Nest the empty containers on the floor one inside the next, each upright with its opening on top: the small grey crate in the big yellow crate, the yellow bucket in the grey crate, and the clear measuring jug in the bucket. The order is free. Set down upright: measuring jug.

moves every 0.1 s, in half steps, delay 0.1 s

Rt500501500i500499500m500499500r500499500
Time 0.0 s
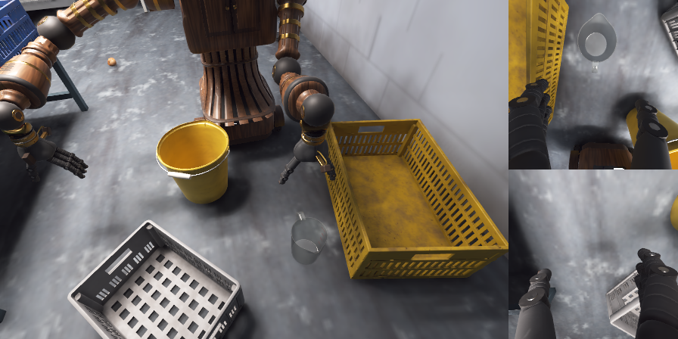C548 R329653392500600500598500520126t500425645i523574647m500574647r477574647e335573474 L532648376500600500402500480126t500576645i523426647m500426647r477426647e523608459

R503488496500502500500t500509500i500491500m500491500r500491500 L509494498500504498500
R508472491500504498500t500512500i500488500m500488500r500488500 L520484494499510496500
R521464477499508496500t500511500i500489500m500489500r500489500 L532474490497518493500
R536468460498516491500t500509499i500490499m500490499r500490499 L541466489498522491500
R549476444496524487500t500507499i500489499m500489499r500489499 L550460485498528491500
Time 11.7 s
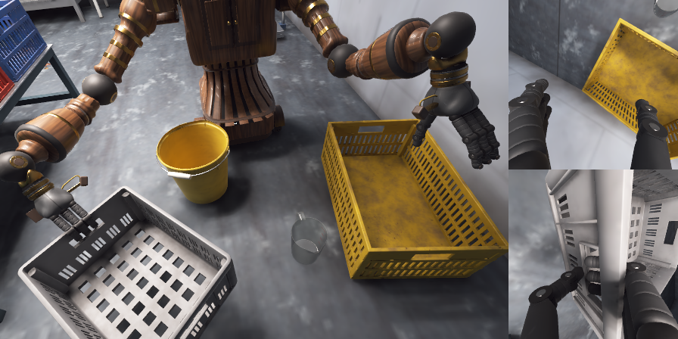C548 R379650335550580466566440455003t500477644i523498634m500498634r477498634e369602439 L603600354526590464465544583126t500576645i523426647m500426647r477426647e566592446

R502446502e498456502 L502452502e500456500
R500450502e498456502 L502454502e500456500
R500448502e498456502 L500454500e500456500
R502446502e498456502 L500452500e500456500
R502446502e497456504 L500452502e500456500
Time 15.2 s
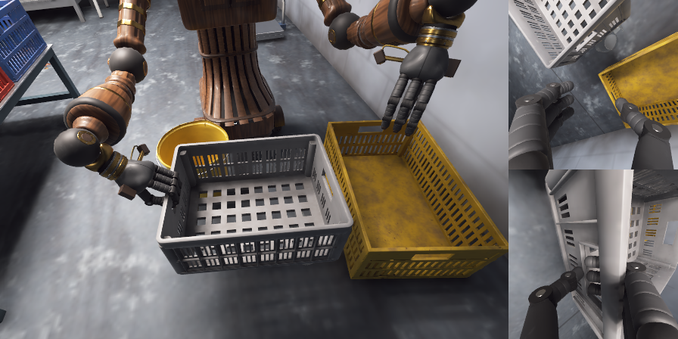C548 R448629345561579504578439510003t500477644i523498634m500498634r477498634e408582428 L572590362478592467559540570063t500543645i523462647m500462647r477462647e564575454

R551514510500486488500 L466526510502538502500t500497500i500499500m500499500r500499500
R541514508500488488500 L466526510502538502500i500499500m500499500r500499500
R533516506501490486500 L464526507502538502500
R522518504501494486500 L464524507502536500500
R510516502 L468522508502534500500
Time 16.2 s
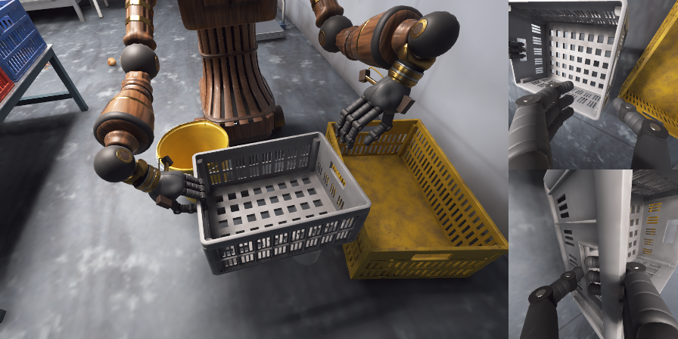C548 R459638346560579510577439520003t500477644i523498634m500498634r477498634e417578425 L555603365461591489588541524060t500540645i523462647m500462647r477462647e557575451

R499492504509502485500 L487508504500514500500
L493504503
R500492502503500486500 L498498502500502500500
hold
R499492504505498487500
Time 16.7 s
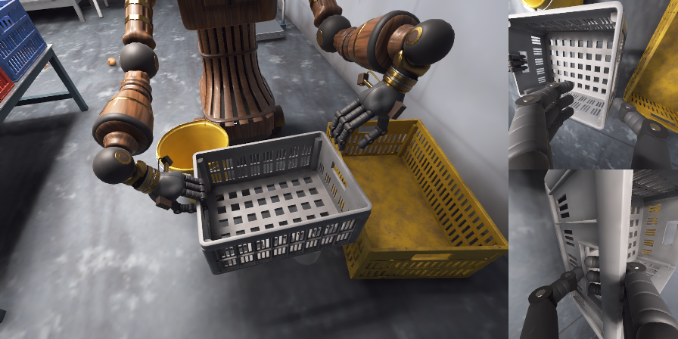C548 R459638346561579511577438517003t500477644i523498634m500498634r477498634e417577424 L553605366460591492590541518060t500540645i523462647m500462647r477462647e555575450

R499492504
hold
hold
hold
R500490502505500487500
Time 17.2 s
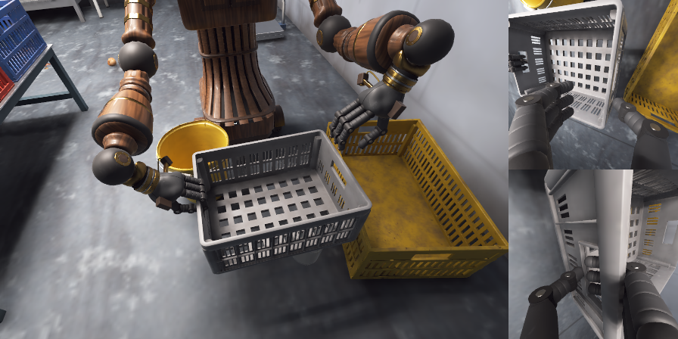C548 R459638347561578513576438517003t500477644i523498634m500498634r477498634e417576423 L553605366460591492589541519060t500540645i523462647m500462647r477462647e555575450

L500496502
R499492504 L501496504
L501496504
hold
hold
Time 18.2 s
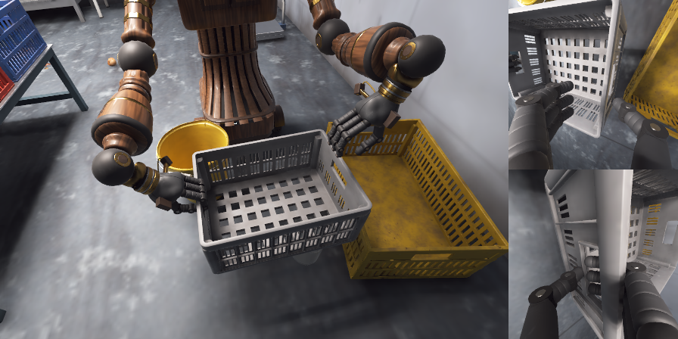C548 R459638347561578513576438517003t500477644i523498634m500498634r477498634e417576423 L554615367460591491589541519060t500540645i523462647m500462647r477462647e555579454

L500570502
L500566500
L500558500
L498550502
L496542501
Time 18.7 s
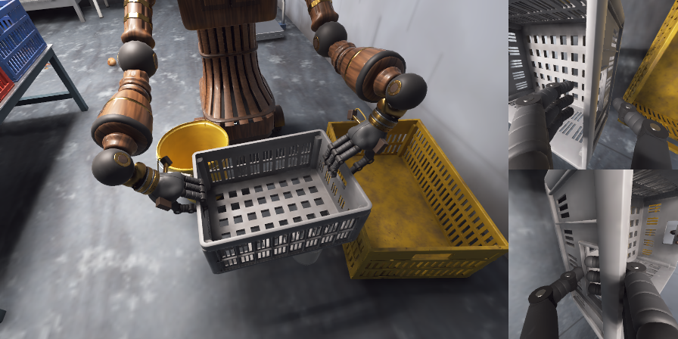C548 R459638347561578513576438517003t500477644i523498634m500498634r477498634e417576423 L553633367459591491589542519060t500540645i523462647m500462647r477462647e554581455

L496534499
L498524500
L498512502
hold
hold
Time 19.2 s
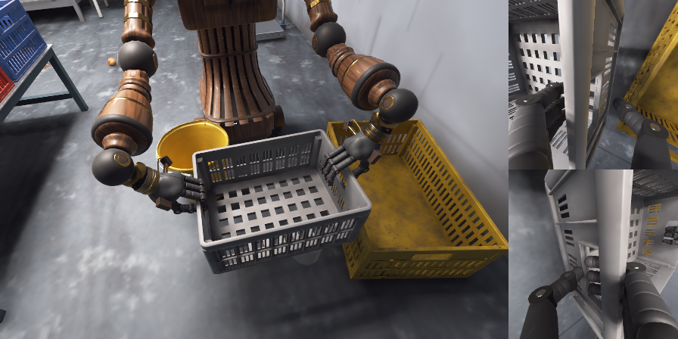C548 R459638347561578513576438517003t500477644i523498634m500498634r477498634e417576423 L553639367460591491589541519060t500540645i523462647m500462647r477462647e553581455

hold
Lt500485501i500509501m500509501r500509501
Lt500486501i500512499m500512499r500512499
Lt500485501i500513498m500513498r500513498
Lt500485499i500513497m500513497r500513497
Li500513497m500513497r500513497
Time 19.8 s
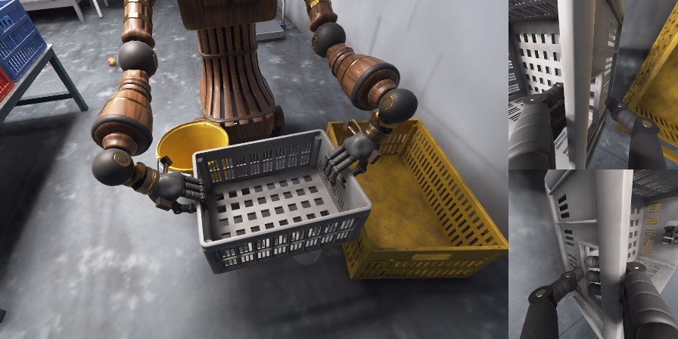C548 R459638347561578513576438517003t500477644i523498634m500498634r477498634e417576423 L553639367460591491589541519031t500524646i523476645m500476645r477476645e553581455

Li500513496m500513496r500513496
Lt500495499i500512495m500512495r500512495
Lt500493499i500512495m500512495r500512495
Lt500491498i500512494m500512494r500512494
Lt500490498i500511494m500511494r500511494
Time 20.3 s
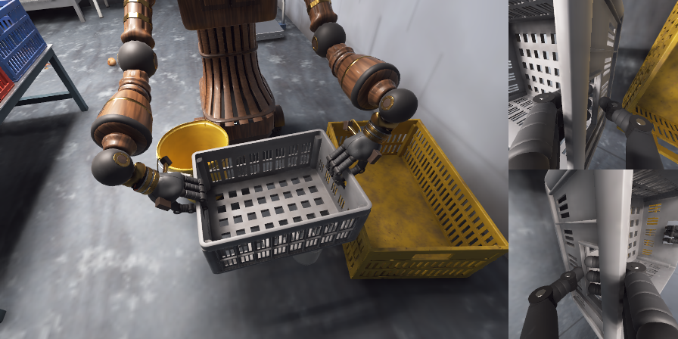C548 R459638346561578513576437517003t500477644i523498634m500498634r477498634e417576423 L553639367460591491589541519005t500517645i523494639m500494639r477494639e554581455

Lt500491497i500511493m500511493r500511493
Li500511493m500511493r500511493
Lt500490496
Lt500488495
R500492502501500494500 L502498500499500504500t500487494
R502490502500500502500 L502498500497500514500t500485493
R501490504498500508500 L504496501496500520500t500484493
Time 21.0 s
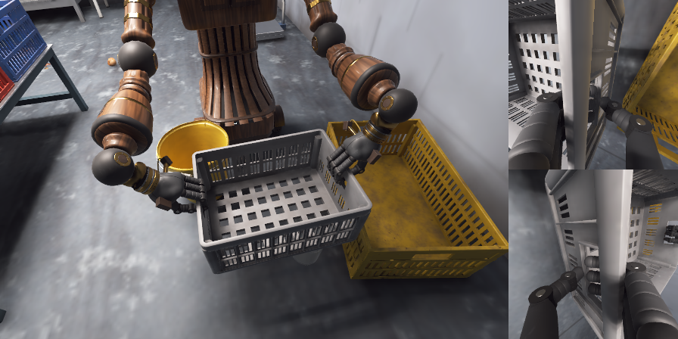C548 R459638346559580513578440517002t500478644i523498634m500498634r477498634e418576424 L553640367458590491588543519004t500518645i523496638m500496638r477497637e555581455

R501492504498500512500 L502496500494500521500
R503496505497500516500t500515496 L502494500494500521500
R504496503497500518500t500512497 L502496500494500521500
R504496503497500514500t500511498 L500494498495500517500t500498501
Rt500510499i500495497m500495497r500495497 Lt500495500
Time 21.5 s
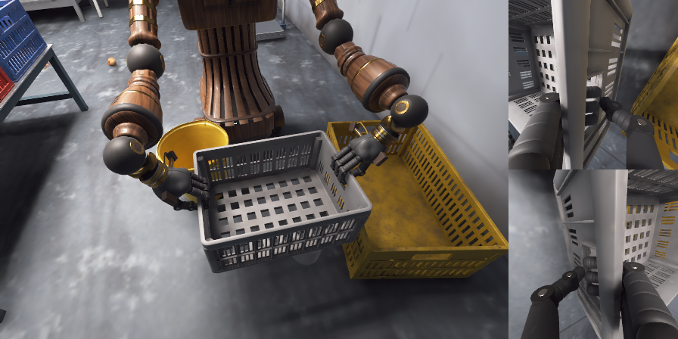C548 R460637347545589510587454519000t500479645i523495632m500495632r477496632e422579426 L554640367443581487579558517000t500519645i523501634m500501634r477501634e559579455

Rt500509499i500495496m500495496r500495496 Lt500492500
Ri500494495m500494495r500494495 Lt500487499
L500494502499500506500t500486498
R500496502 Lt500484497
hold
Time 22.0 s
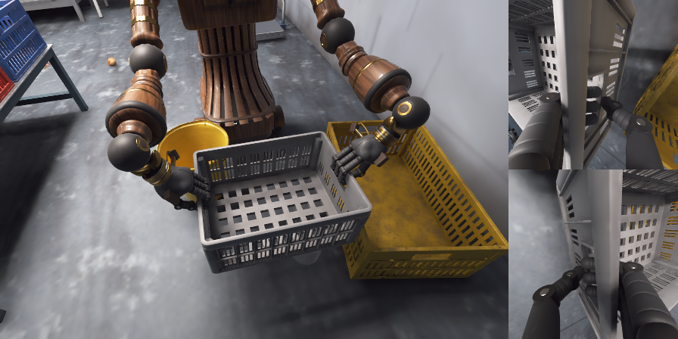C548 R460637347543590510588455519000t500478646i523493630m500493630r477493630e422579426 L554640367443581487579559517001t500520647i523501634m500501634r477501634e559578455

Rt500485500i500510507m500510507r500510507
Rt500486500
Ri500511507m500511507r500511507
Rt500486499i500511506m500511506r500511506
Rt500487498i500512505m500512505r500512505
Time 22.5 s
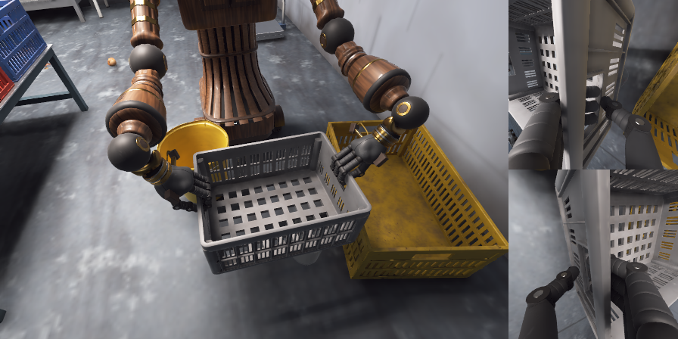C548 R460637347544589510587455519019t500466647i523503637m500503637r477503637e422579426 L553640367444582487580558517001t500519647i523500635m500500635r477500635e559579455

R500502500495500513500t500491499i500512505m500512505r500512505
Rt500497499i500512504m500512504r500512504
R502500502499500504500t500501500i500513504m500513504r500513504 Lt500494496
Rt500503499i500513503m500513503r500513503 Lt500492494
Rt500503500i500513503m500513503r500513503 Lt500491494
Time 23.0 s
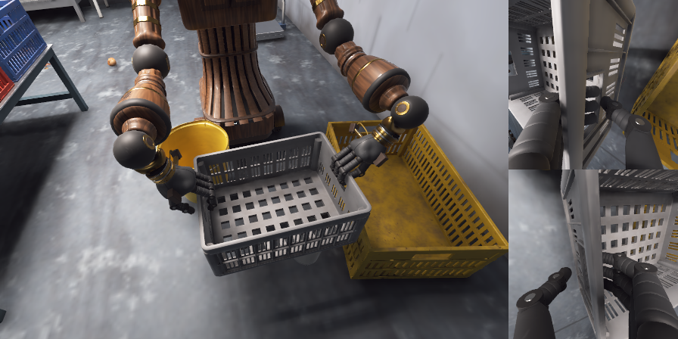C548 R460638347539592509590460519046t500458645i523521644m500521644r477521644e424580427 L553640367445582487580557518003t500521646i523500635m500500635r477500635e559579455

Ri500512502m500512502r500513502 Lt500485493
Ri500511501m500511501r500511501 Lt500482495
Rt500501500 Lt500484497
hold
hold
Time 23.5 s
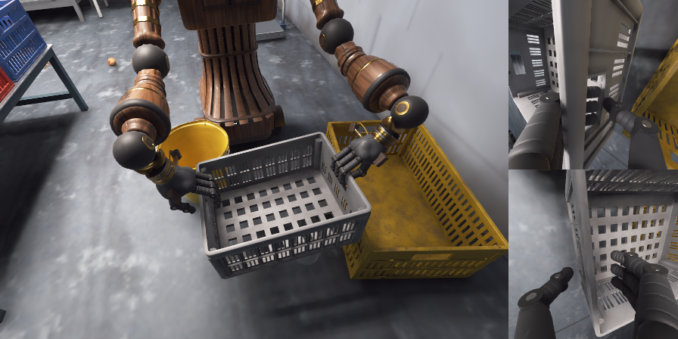C548 R460638347539592509590460519058t500460645i523536647m500536647r477537646e424580427 L553640367445582487580557518004t500523644i523501634m500501634r477501634e559579455

R502496502
hold
hold
hold
R500478502i500501500m500501500
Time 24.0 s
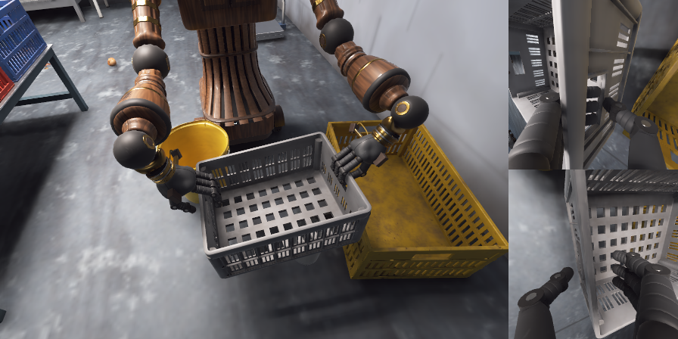C548 R460637347539592509590460519059t500460645i523537647m500537647r477537646e424580427 L554640367445582487580557518004t500523644i523501634m500501634r477501634e559579455

R500456500
R500440500
R500428502
R493414503
R483408503
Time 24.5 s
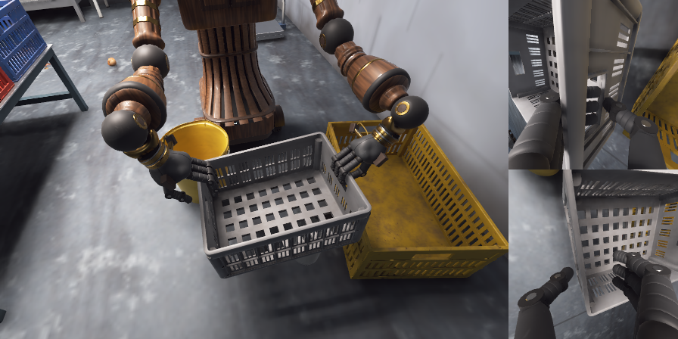C548 R459621347539592508590460519060t500460645i523538647m500538647r477537646e423579426 L554640367445582487580557518004t500523644i523501634m500501634r477501634e559579455

R452428507
R424456512
R414476514
R418486513
R427490510
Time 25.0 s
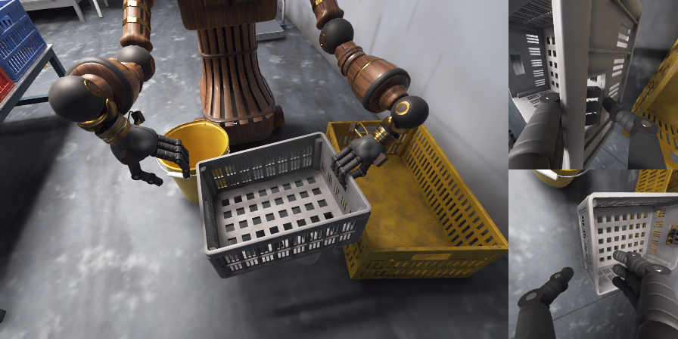C548 R441609350539592508590460519060t500460645i523538647m500538647r477537646e410580427 L553640367445582487580557518004t500523644i523501634m500501634r477501634e559579455

R435492510
R445492510
R454492507
R473494505
hold
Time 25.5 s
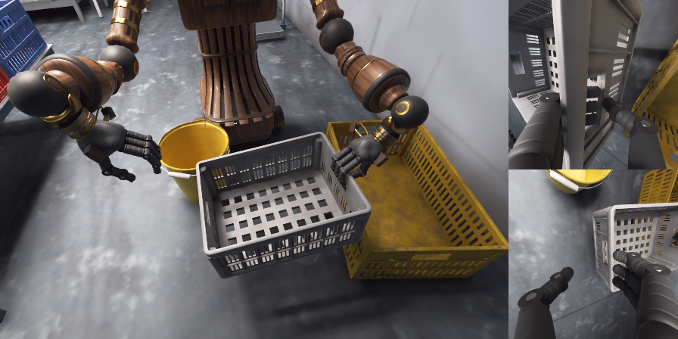C548 R428608352539592508589460519060t500460645i523538647m500538647r477537646e399580429 L554640367445582487580557518004t500523644i523501634m500501634r477501634e559579455

hold
hold
R500494500 L500486502
R500482500e500484500 L500476502e510480500
R500470502e500472500 L499466504e511466498
R500470502e500472500 L499464504e511464498
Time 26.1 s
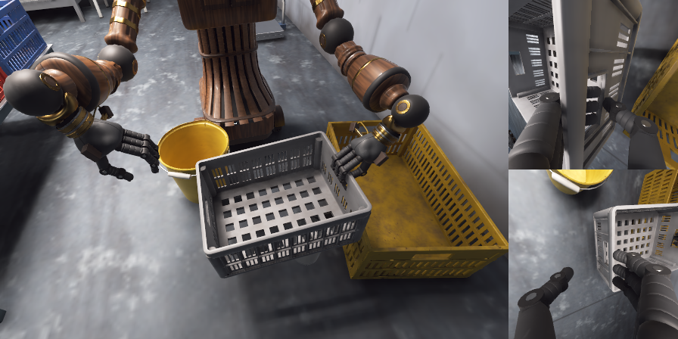C548 R428605351539592509589460519060t500460645i523538647m500538647r477537646e399577428 L554638367445582487580557518004t500523644i523501634m500501634r477501634e559576455

R500484502e500486500 L499472504497500518500e511478498
L502486502496500520500
hold
L500490502495500515500
L498490502495500515500
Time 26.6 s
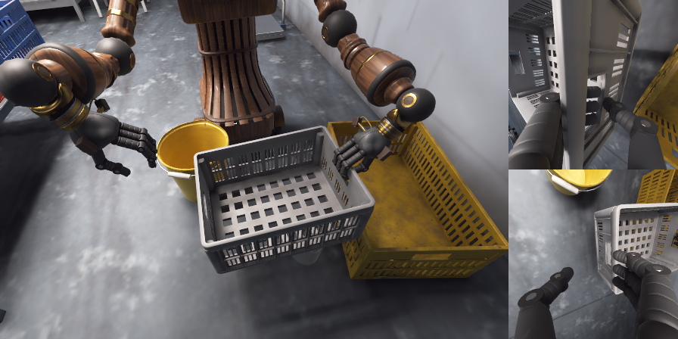C548 R428603352539592509590460519060t500460645i523538647m500538647r477537646e399575428 L554635367442580487578560517004t500523644i523501634m500501634r477501634e560574455

L500492502497500516500
L499480504
L499464504
L505452507497498516500
L513446515497494516500
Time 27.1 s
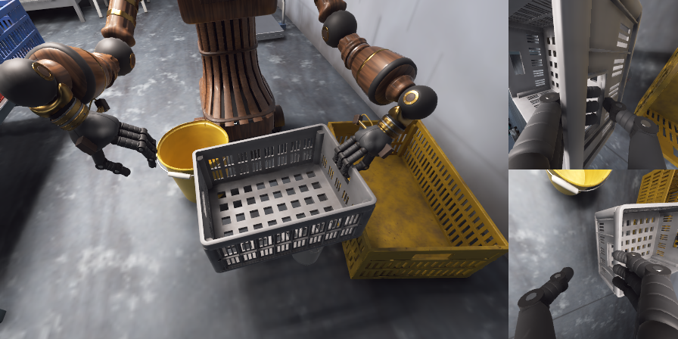C548 R428603352539592509589460519060t500460645i523538647m500538647r477537646e399575428 L554630367441579486577561517004t500523644i523501634m500501634r477501634e561575456

L529458530497486516500
L544478545497476516500
L556490556499470514500
L562492561497466514500
L563492563495464513500
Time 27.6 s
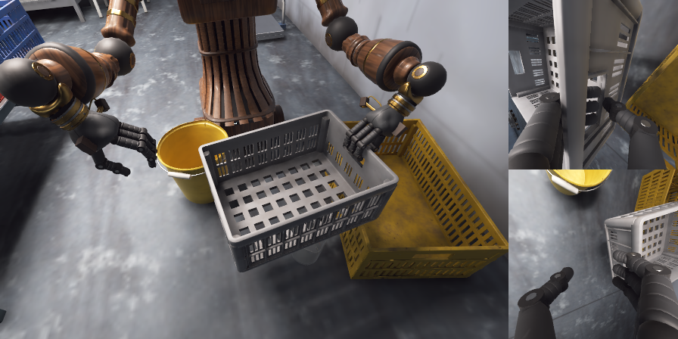C548 R428603352539592509590460519060t500460645i523538647m500538647r477537646e399575428 L565624377444579475571562533004t500523644i523501634m500501634r477501634e570585475

L565492565495462513500
L565492565495462513500
L565492565495464513500
L565492563494464511500
L565492563492462511500
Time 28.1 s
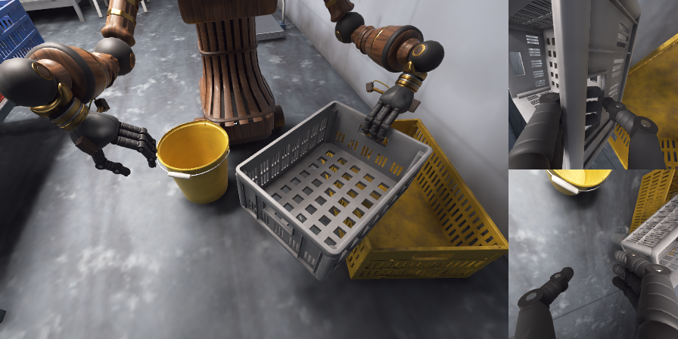C548 R428603352539592509589460519060t500460645i523538647m500538647r477537646e399575428 L584624395455579458554561557004t500523644i523501634m500501634r477501634e586586504

L565492565492462511500
L565492563492462509500
L562494561492464509500
L560496560490466508500
L557496556488468508500
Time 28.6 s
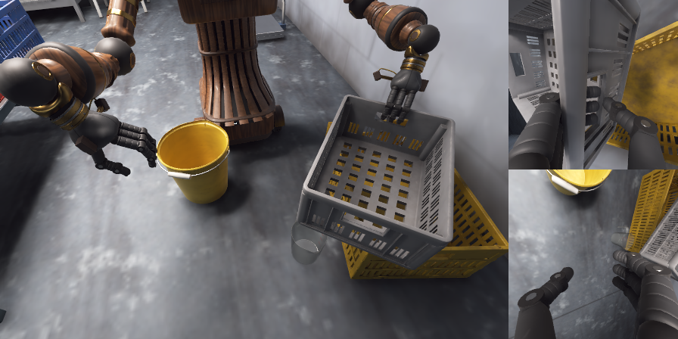C548 R428603352539592509590460519060t500460645i523538647m500538647r477537646e399575428 L602625412473580446530560574004t500523644i523501634m500501634r477501634e602570529

L551498551489470506500
L546502546489472504500
L543506541489474504500
L540508536485478501500
L535510531482480499500
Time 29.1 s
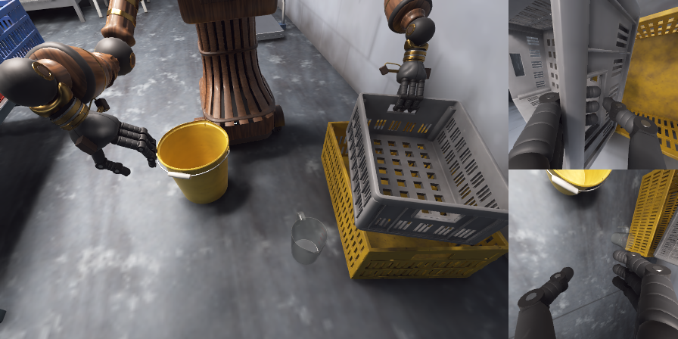C548 R428603352539592509590460519060t500460645i523538647m500538647r477537646e399575428 L617627426489581442508559580004t500523644i523501635m500501634r477501634e612549540

L526516525484484501500
L519522518487488502500
L512526510487492502500
L502524502
L496512497
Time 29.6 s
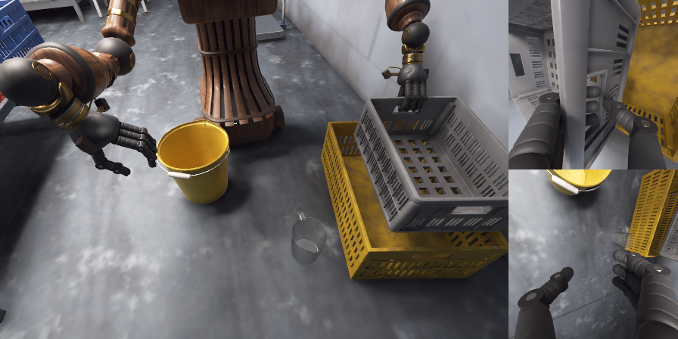C548 R428603352539592509590460519060t500460645i523538647m500538647r477537646e399575428 L624634432497580440498560580004t500523644i523500635m500501634r477502634e611550543

L494502497
hold
L494492497484500497500
L496492499482500497500
L496494497482500497500
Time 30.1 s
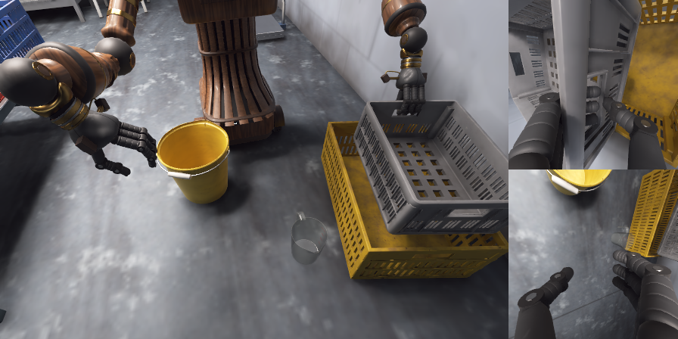C548 R428603352539592509590460519060t500460645i523538647m500538647r477537646e399575428 L624636432498579439499561579004t500523644i523501635m500501634r477501634e610552543

L494494497
hold
hold
L496494499486500499500
hold
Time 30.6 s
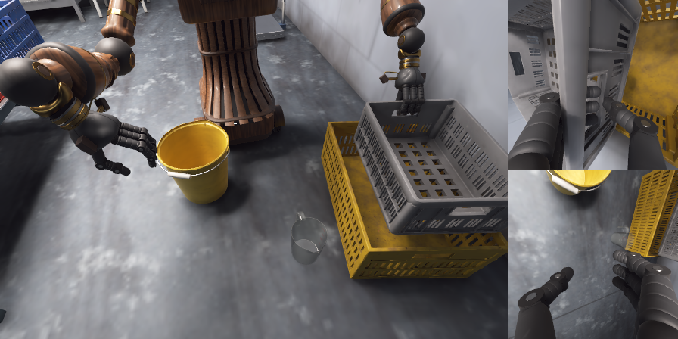C548 R428603352539592509590460519060t500460645i523538647m500538647r477537646e399575428 L623636431499579438500562579004t500523644i523501635m500501634r477501634e610552544

L496498501486502499500
L495512507484504497500
L494528509
L495542507
L496552501
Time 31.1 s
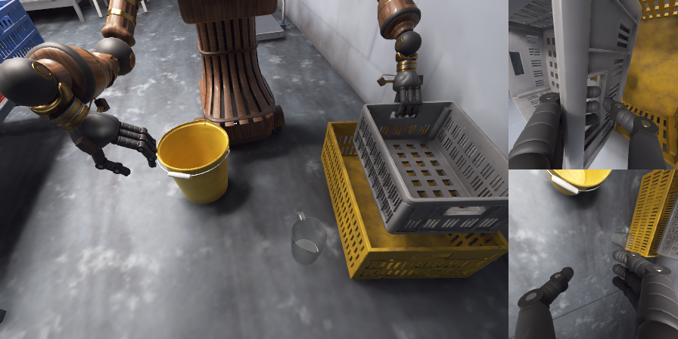C548 R428603352539592509590460519060t500460645i523538647m500538647r477537646e399575428 L623641433499578437502563578004t500523644i523501634m500501634r477501634e605560545

L496562499
L496572497
L494580499
L494582499
L494582499
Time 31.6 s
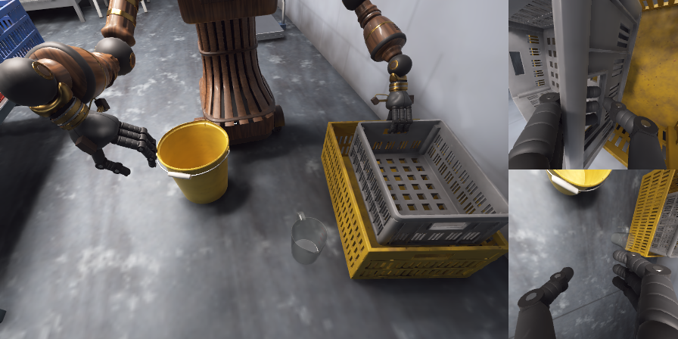C548 R428603352539592509590460519060t500460645i523538647m500538647r477537646e399575428 L624663433499578437502563578004t500523644i523501634m500501634r477501634e591580538

L494580497
L494576499
L494570499488500500500
L494560497494500499500
L494546497500500498500
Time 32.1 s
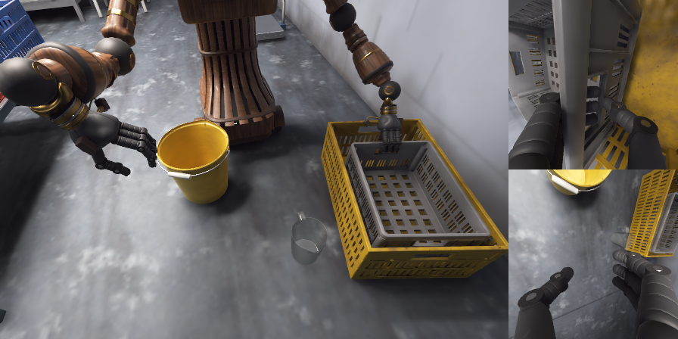C548 R428603352539592509590460519060t500460645i523538647m500538647r477537646e399575428 L623687433499578438502562578004t500523644i523501634m500501634r477501634e580591522

L494528497504500499500
L495512495506500501500
L496508497508502500500
L498510500508500500500
L500508500508500500500t500486496
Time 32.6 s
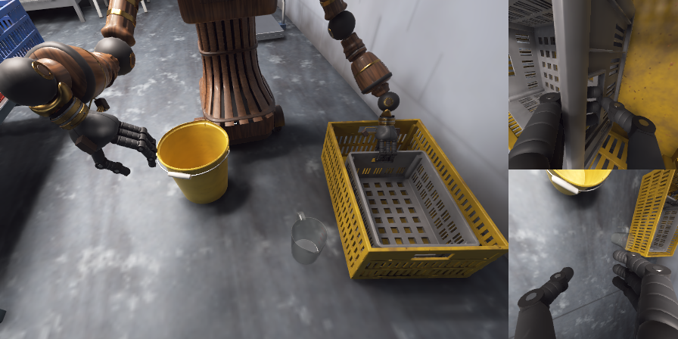C548 R428603352539592508590460519060t500460645i523538647m500538647r477537646e399575428 L623695432499585448502552585001t500520645i523502634m500502634r477502633e579592512

L500506500508500500500t500486496
L500504500507500497500t500486496i500505496m500504497r500504497
L500502500504500499500t500486496i500506496m500506496r500505496
L500498498502500500500i500507495m500506495r500506495
hold
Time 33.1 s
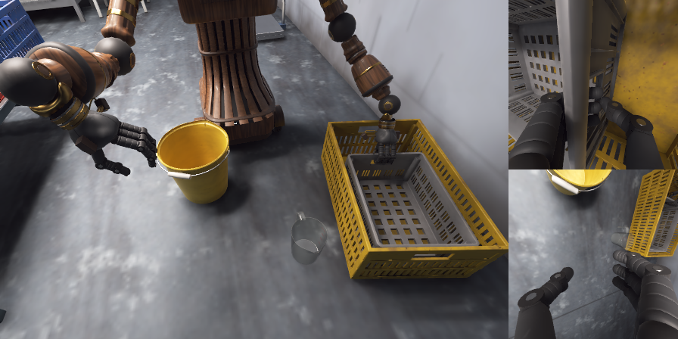C548 R428602352539592508590460519060t500460645i523538647m500538647r477537646e399575428 L623697432500589454502546589000t500519645i523504632m500504632r477504632e578592509

hold
Lt500497499i500496505m500496505r500496505
Lt500515501i500489507m500490507r500490507
Lt500514500m500489507r500489507
L498502502510500500500t500513499i500489506m500489506r500489506
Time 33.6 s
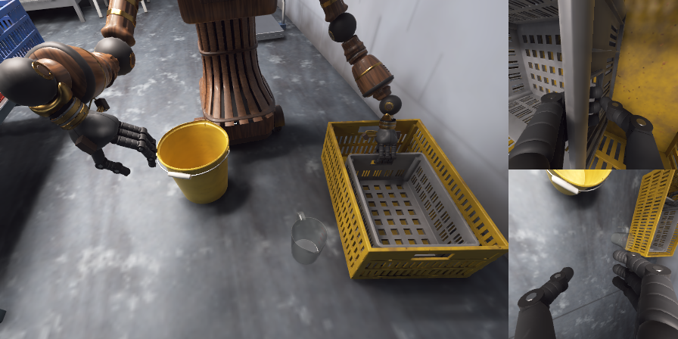C548 R428602352539592508589460519060t500460645i523538647m500538647r477537646e399575428 L623697432500589455502545589006t500523646i523499636m500500636r477500636e578592509

Lt500514499i500488506m500488506r500488506
L500500500504500499500t500511499i500488505m500488505r500488505
Lt500508499i500488504m500488504r500488504
Lt500503500i500487504m500487504r500487504
Li500487503m500487503r500487503
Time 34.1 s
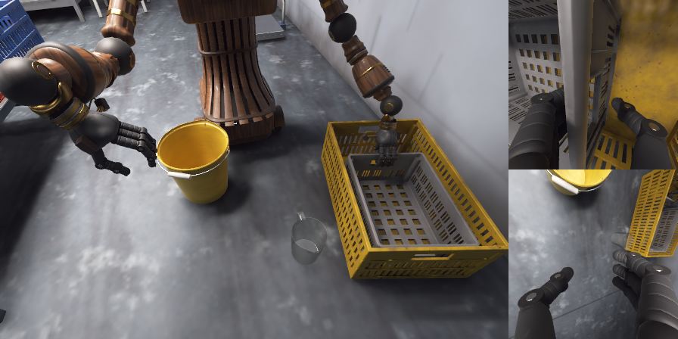C548 R428602352539592508590460519060t500460645i523538647m500538647r477537646e399575428 L623698432500591459503541591039t500539645i523483643m500483643r477483643e578592507

Li500487503m500487503r500487503
Li500488502m500488502r500488502
Li500489501m500489501r500489501
Li500493500
hold
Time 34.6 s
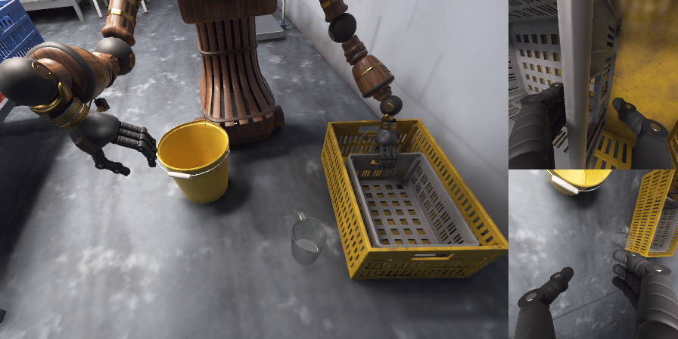C548 R428602352539592508589460519060t500460645i523538647m500538647r477537646e399575428 L623698432500591459503541591057t500539645i523465647m500465647r477465647e578592507

L500500498
hold
hold
hold
L500484500
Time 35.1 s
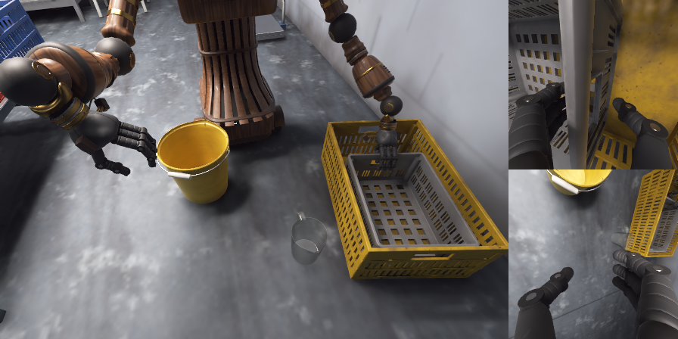C548 R428602352539592508589460519060t500460645i523538647m500538647r477537646e399575428 L623698432500591459502541591059t500539645i523462647m500463647r477463647e578592507

L500466500
L500450500
L500440500
L500432500
L500426500
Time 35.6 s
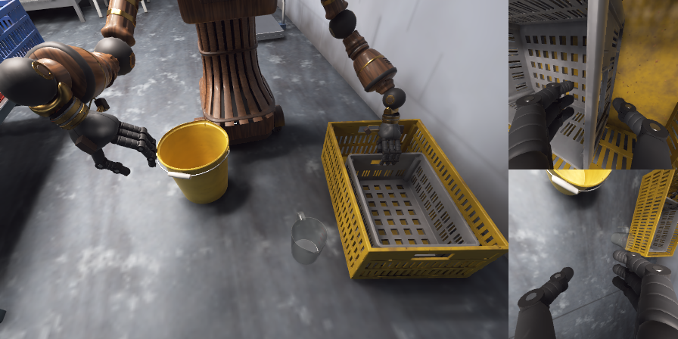C548 R428602352539592509589460519060t500460645i523538647m500538647r477537646e399575428 L623686432500591459502541591059t500539645i523462647m500463647r477463647e582590519

L500426500
L500430500
L500438500
L500444500
L500452500
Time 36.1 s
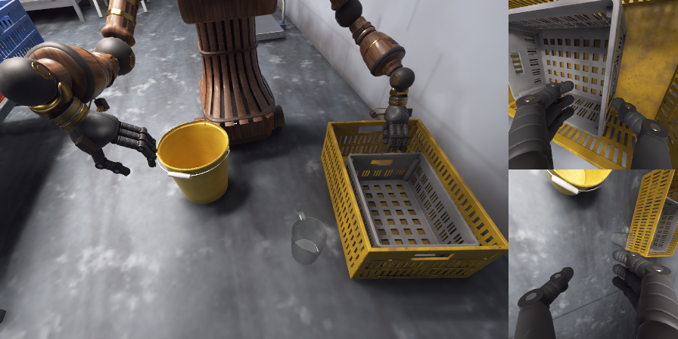C548 R428602352539592509589460519060t500460645i523538647m500538647r477537646e399575428 L623667432500591459503541591059t500539645i523462647m500463647r477463647e590583530

L500460500
L500476500
hold
hold
hold
